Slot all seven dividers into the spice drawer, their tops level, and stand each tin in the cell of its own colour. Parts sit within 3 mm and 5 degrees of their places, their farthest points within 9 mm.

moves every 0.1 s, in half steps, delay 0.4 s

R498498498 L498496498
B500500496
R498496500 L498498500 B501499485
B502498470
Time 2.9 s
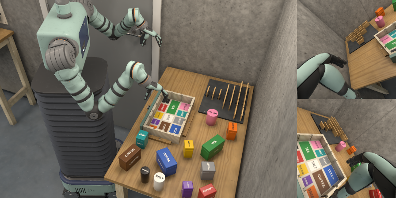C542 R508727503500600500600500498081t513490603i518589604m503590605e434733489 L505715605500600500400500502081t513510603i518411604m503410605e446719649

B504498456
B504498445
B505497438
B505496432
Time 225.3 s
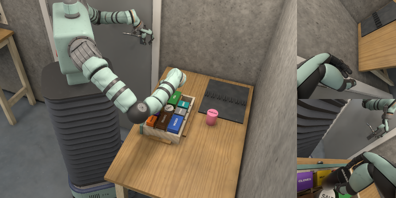C542 R519740525499600500466500594023t513515604i514563605m505537553e487693446 L499725627500600500403500476014t513474605i518448606m503448605e419701664

R511496555
R504496526
hold
hold
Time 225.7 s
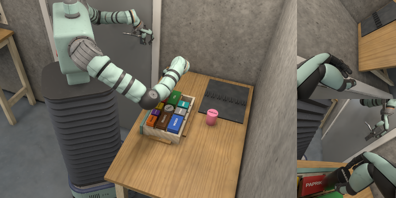C542 R524740549499600499460500592023t513515604i514563605m505537553e498695467 L499725627500600500403500476014t513474605i518448606m503448605e419701664

R500498498
hold
hold
R498496498t502515498i500486498m500501500
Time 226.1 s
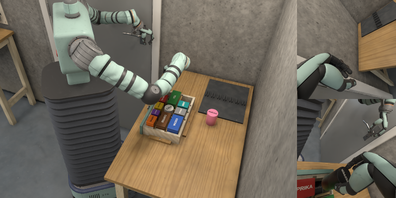C542 R526740557499600500460500592023t513515604i514563605m505537553e500695475 L499725627500600500403500476014t513474605i518448606m503448605e419701664

hold
R497502496
R498510498
R498518498
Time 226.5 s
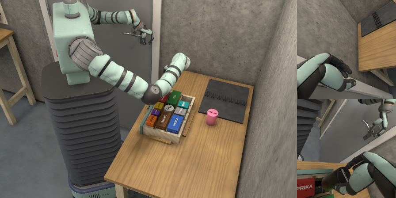C542 R526740557499600500460500592023t513515604i514563605m505537553e500695475 L499725627500600500403500476014t513474605i518448606m503448605e419701664

R500524498500500498500
R500532498
R498540498
R498544498t500514497
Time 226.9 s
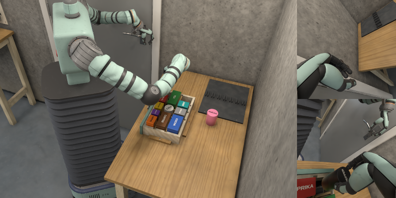C542 R526742557499600500461500592023t514515605i512563606m505538553e499696475 L499725627500600500403500476014t513474605i518448606m503448605e419701664

R498546498
R498544498
R498536498
R498522498
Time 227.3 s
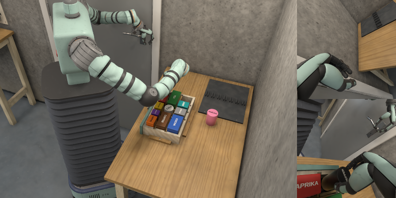C542 R526751556500600500461500592023t514515605i512563606m505538553e497700477 L499725627500600500403500476014t513474605i518448606m503448605e419701664

R500508498t499514497i503485496
hold
hold
hold
